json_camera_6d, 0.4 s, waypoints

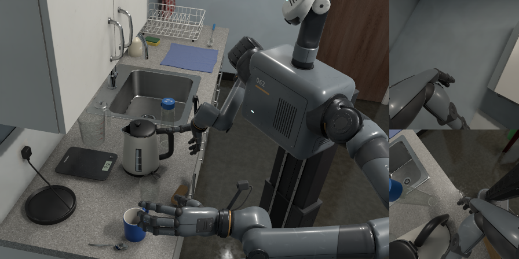R -68 38 1589, -85 34 41, 52 40 75, 96, tips 17 -36 108, 32 128 109, 6 129 110, -20 128 106. L -77 175 935, -78 -20 60, 62 -9 78, 96, tips 17 13 122, 29 -106 123, 6 -107 125, -18 -107 121. Camera 1162, 8 -80 -60
{"right": {"position": [-0.068, 0.038, 1.589], "rotation": [-0.092, -0.851, 0.517, 0.522, 0.401, 0.753], "gripper": 0.096, "thumb": [0.017, -0.036, 0.108], "index": [0.032, 0.128, 0.109], "middle": [0.006, 0.129, 0.110], "ring": [-0.020, 0.128, 0.106]}, "left": {"position": [-0.077, 0.175, 0.935], "rotation": [0.101, -0.977, -0.190, 0.623, -0.087, 0.777], "gripper": 0.096, "thumb": [0.017, 0.013, 0.122], "index": [0.029, -0.106, 0.123], "middle": [0.006, -0.107, 0.125], "ring": [-0.018, -0.107, 0.121]}}

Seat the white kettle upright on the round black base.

{"right": {"position": [-0.064, 0.030, 1.614], "rotation": [-0.243, -0.953, 0.178, 0.328, 0.092, 0.940], "gripper": 0.096, "thumb": [0.017, -0.018, 0.119], "index": [0.029, 0.108, 0.122], "middle": [0.006, 0.109, 0.124], "ring": [-0.018, 0.108, 0.120]}, "left": {"position": [-0.078, 0.174, 0.935], "rotation": [0.099, -0.977, -0.190, 0.623, -0.088, 0.777], "gripper": 0.096, "thumb": [0.017, 0.013, 0.122], "index": [0.029, -0.106, 0.124], "middle": [0.006, -0.107, 0.125], "ring": [-0.018, -0.107, 0.121]}}
